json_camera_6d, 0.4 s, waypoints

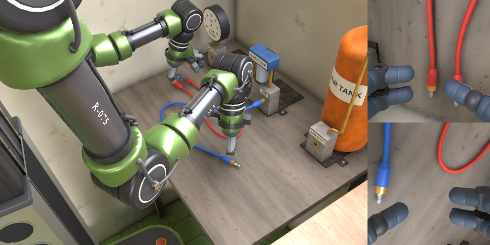R 145 36 946, 22 40 89, 22 -91 36, 38, tips 0 -28 129, 12 27 131, -12 27 131. L 21 -164 1159, 30 42 86, -77 63 -4, 28, tips 0 23 130, 12 -22 130, -12 -22 130. Base. Camera 794, -11 -69 -72
{"right": {"position": [0.145, 0.036, 0.946], "rotation": [-0.950, -0.112, 0.290, 0.216, -0.909, 0.357], "gripper": 0.038, "thumb": [0.000, -0.028, 0.129], "index": [0.012, 0.027, 0.131], "middle": [-0.012, 0.027, 0.131]}, "left": {"position": [0.021, -0.164, 1.159], "rotation": [0.556, 0.651, -0.517, -0.774, 0.632, -0.038], "gripper": 0.028, "thumb": [0.000, 0.023, 0.130], "index": [0.012, -0.022, 0.130], "middle": [-0.012, -0.022, 0.130]}, "base": [0.000, 0.000, 0.000]}

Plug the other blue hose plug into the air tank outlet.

{"right": {"position": [0.121, 0.089, 0.937], "rotation": [-0.783, -0.286, 0.553, 0.515, -0.796, 0.317], "gripper": 0.038, "thumb": [0.000, -0.028, 0.129], "index": [0.012, 0.027, 0.131], "middle": [-0.012, 0.027, 0.130]}, "left": {"position": [0.021, -0.164, 1.159], "rotation": [0.556, 0.651, -0.517, -0.774, 0.632, -0.038], "gripper": 0.028, "thumb": [0.000, 0.023, 0.130], "index": [0.012, -0.022, 0.131], "middle": [-0.012, -0.022, 0.131]}, "base": [0.000, 0.000, 0.000]}
